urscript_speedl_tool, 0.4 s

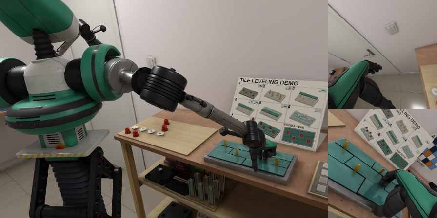R 297 517 738, 8 99 8, 65 -11 75, 59, tips 15 7 124, 24 81 126, 6 81 126, -10 39 64, -21 39 59. L -380 118 1342, 0 100 0, -18 0 -98, 96, tips 15 12 123, 21 -106 124, 4 -106 125, -13 -107 122, -28 -104 102. Base. Camera 1412, -4 33 94, 99 13 0

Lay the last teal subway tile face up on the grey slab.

speedl(in_tool([0.005, 0.008, -0.068, 0.00, 0.00, -0.02]), a=5) # right
rq_move(107) # right
set_thumb([0.000, 0.003, 0.000]) # right
set_index([0.000, 0.000, 0.000]) # right
set_middle([0.000, 0.000, 0.000]) # right
set_ring([0.000, 0.003, 0.004]) # right
set_little([0.000, 0.000, 0.000]) # right
speedl(in_tool([0.000, 0.000, 0.000, 0.00, 0.00, 0.00]), a=5) # left
rq_move(0) # left
set_thumb([0.000, 0.000, 0.000]) # left
set_index([0.000, 0.000, 0.000]) # left
set_middle([0.000, 0.000, 0.000]) # left
set_ring([0.000, 0.000, 0.000]) # left
set_little([0.000, 0.000, 0.000]) # left
set_base([0.000, 0.000, 0.000])
